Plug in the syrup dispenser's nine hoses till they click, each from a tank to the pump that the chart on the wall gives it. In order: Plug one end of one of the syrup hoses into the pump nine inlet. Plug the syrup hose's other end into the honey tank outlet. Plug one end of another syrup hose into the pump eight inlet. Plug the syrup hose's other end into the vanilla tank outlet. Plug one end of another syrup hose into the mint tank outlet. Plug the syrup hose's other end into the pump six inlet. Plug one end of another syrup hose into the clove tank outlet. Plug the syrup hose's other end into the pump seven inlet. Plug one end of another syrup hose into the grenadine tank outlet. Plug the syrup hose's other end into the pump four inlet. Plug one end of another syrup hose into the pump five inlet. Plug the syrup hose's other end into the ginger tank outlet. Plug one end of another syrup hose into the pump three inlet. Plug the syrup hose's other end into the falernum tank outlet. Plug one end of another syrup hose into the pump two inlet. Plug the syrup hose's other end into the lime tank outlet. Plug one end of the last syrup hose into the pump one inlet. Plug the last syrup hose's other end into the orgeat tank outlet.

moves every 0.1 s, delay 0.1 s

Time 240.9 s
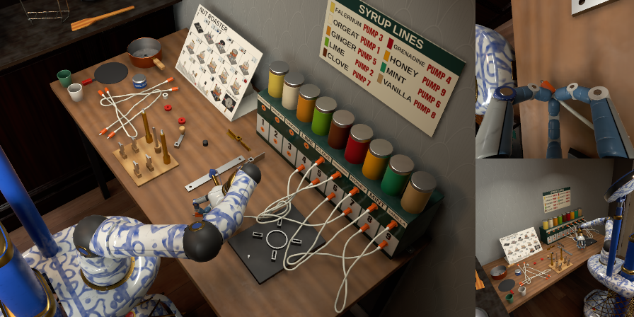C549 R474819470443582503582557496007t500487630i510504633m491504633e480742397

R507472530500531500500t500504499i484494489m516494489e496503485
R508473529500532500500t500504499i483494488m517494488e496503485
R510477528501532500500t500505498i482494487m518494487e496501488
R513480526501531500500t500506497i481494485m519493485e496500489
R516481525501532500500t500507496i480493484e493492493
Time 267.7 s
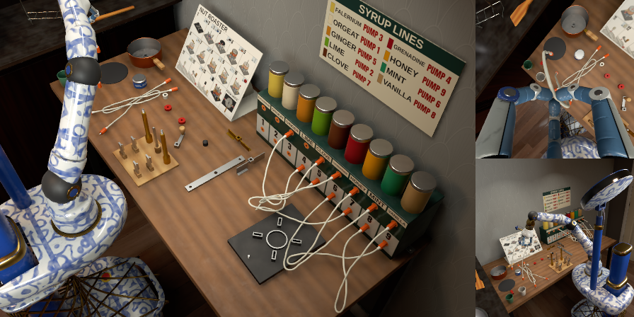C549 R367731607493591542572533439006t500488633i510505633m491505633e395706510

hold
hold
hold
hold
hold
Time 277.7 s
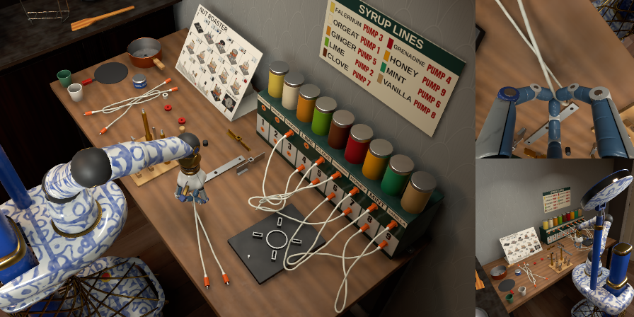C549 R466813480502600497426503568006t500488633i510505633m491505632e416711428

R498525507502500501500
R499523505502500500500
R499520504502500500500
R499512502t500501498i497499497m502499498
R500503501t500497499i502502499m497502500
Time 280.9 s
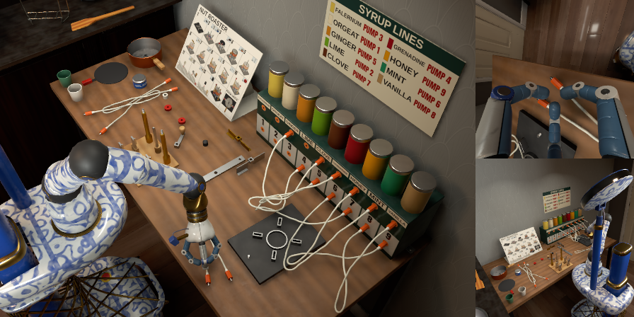C549 R477816420512582444482557580019t500482632i515509632m485509632e415708431

hold
hold
R502508499500502500500
R504516499500504500500
R504519500500504500500
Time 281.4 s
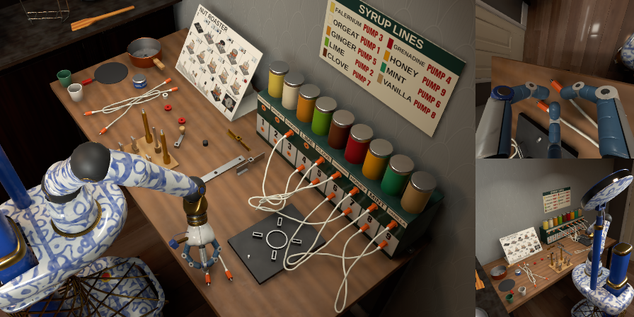C549 R478819419511582444484557580019t500482632i515509632m485509632e419712430

R502518499500503499500
R501515499
R500513499e507510495
R500508500500500500500
hold
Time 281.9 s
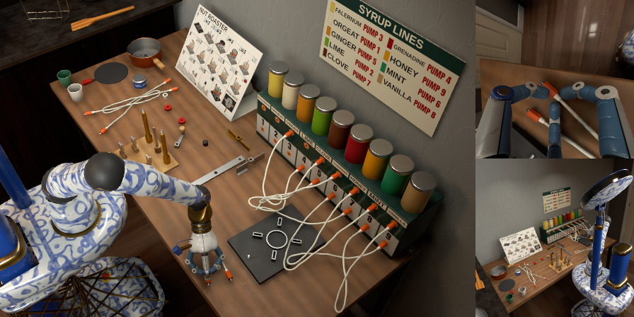C549 R479827419509582443487557581019t500482632i515508632m485508632e423717428

Ri496498500m504499500
hold
hold
Ri496498500m504498500
Rt500500501i496498501m504498501
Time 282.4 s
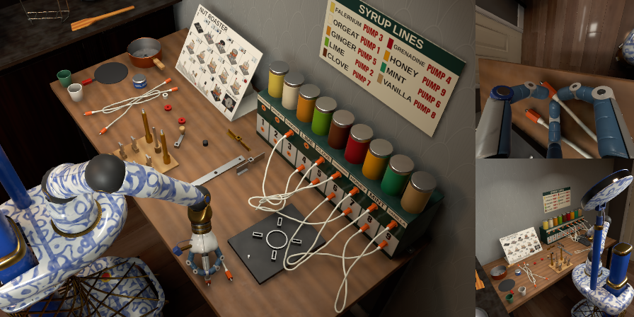C549 R479827419510582443487557581014t500481632i512506632m488507632e423717428

Ri496498500m500501500
Ri498499500m499501500
Rt500503499i497499498m504499498
Rt500504498i495498496m506497497
hold
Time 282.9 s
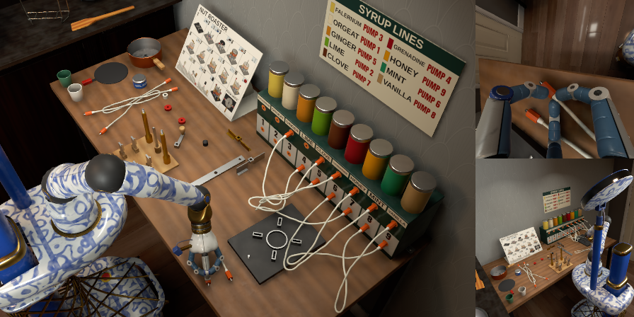C549 R479827419510582443487557581012t500481632i509505633m489506632e423717428

R500500500
R500496500
R500492499
R500490499t500501501i496499498m504499498
R500491500
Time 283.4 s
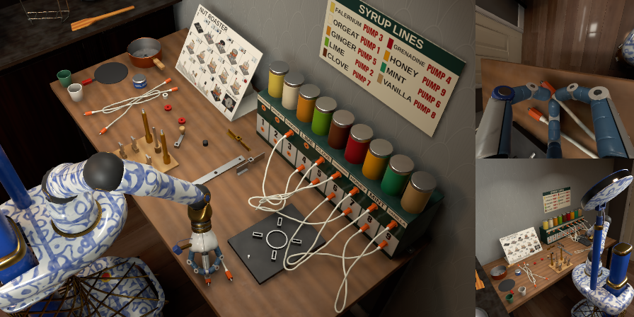C549 R479825418509582444487557581009t500484631i509504632m490505632e422715429

R500491500
R500492500t500501500
Rm505498498
R500499500
hold
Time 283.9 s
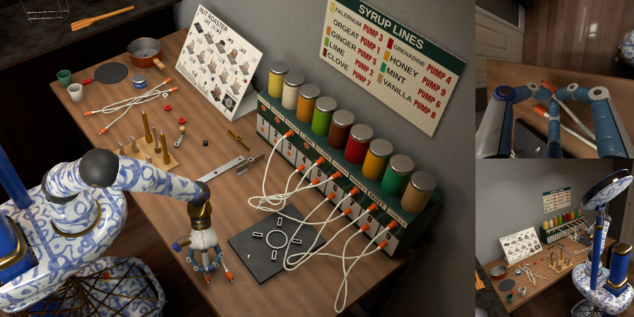C549 R479822418509582444487557581008t500485631i509504633m490505633e420713430

hold
R503492507500497500500
R508483514500494500500t500503499i491497495m508497495
R511474522500490500500t500507496i487494491m512494491e491489509
R514468527500487500500t500508496i485493489m514493490e488486511
R515465531500485500500t500508496i484493488m515493489e487485513
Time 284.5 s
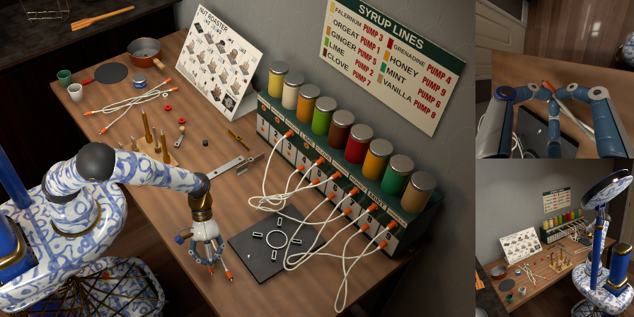C549 R482815424514582444480557579007t500486631i509504633m490504633e418710432

R515464534500484500500t500505498i484494488m516494488
R514465535500483500500t500505498i483494487m517494487
R512467536500481500500t500506498i482493486m518493487
R509469538501478500500t500506497i481493485m518493486
R507470540501476500500t500507496i480492483m519492484e480488508
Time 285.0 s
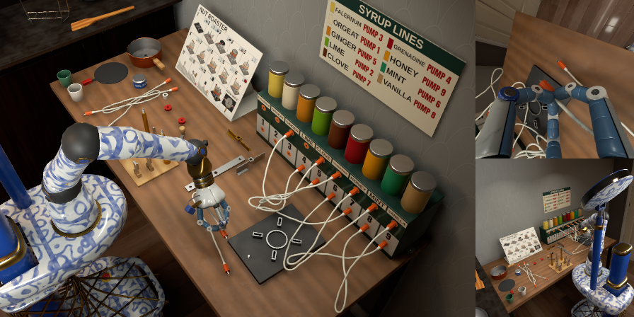C549 R490796443531582451456558568002t500491629i509501633m491502633e409701441

R506472541500475500500t500508495i479492482m520492483
R506474541500474500500m521491482
R506477544501474500500t500508495i478491481
R506480545501474500500t500509495i477491480m522491481
R507486545501473500500e500502492
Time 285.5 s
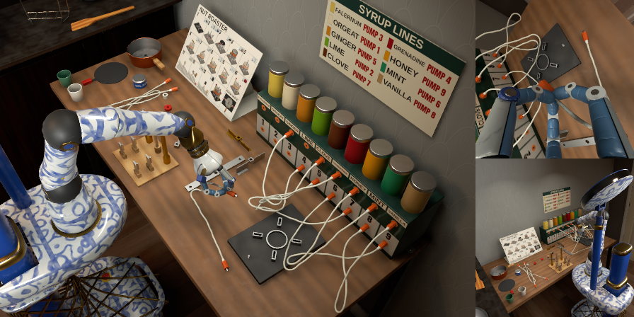C549 R493781467550582471429558540002t500492629i509501634m491502634e400696445

R507491545501471500500e508507486
R508496544501470500500t500509494i477490479m522490480e515511483
R509501543501470500500e522515481
R511507542501470500500e529520481
R512512540501471500500e534525483
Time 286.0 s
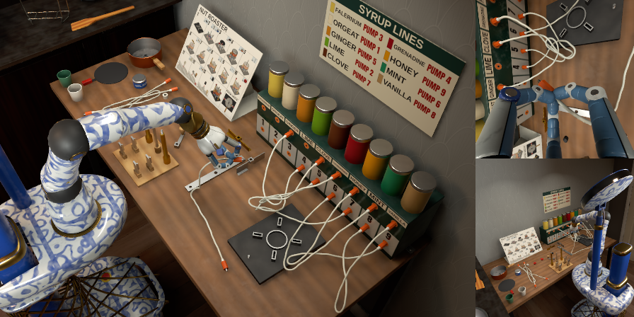C549 R497776493557582502418557496001t500492629i509501634m491502634e405700439

R513517537500474499500e535527489
R514520534499478499500
R515523530497485498500
R516526527496491497500
R516527524496493496500
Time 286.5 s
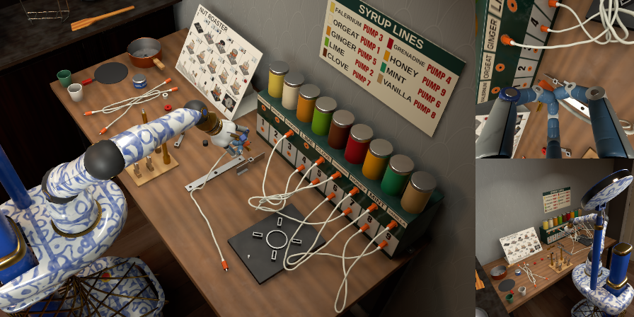C549 R505785514552582524428557460001t500492629i509501634m491502634e424713436

R517529520496494496500
R518530518496495497500
R518530518496495497500
R515526515496495497500
R511521512497496497500
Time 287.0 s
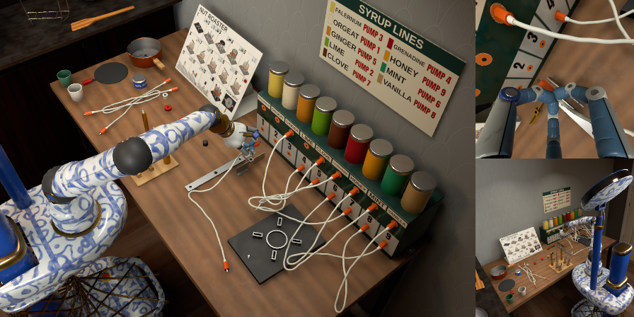C549 R514800526554581524437557447001t500492629i509501634m491502634e437722447

R506513506498498498500
R502505501
Rt500508495i478491481m521491482
Rt500505497i481493485m518493486
R501501500
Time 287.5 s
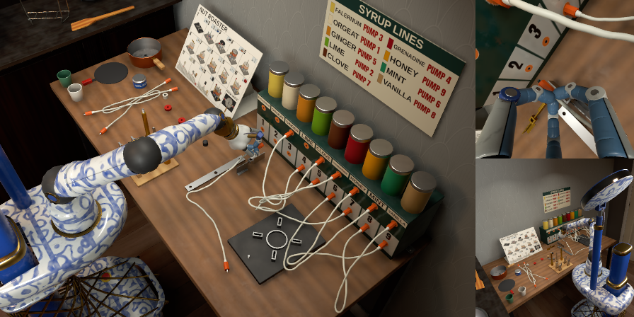C549 R517805529555580523441557443001t500492629i509501634m491502634e441726451

R507504500
R514507500499500499500
R519510501497500498500
R520510501497500498500
R520510499498500498500t500507496i480492483m519492484
